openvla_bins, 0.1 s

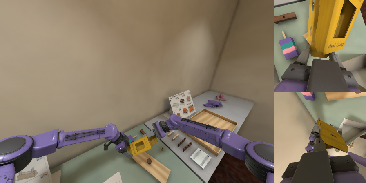R 51 287 583, -88 46 7, 38 79 -48, 1. L -50 385 602, 50 77 40, 11 39 -91, 65. Base. Camera 1585, 0 -92 -39

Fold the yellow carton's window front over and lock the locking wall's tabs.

130 130 133 109 139 129 0 128 128 128 128 128 128 164 128 128 128
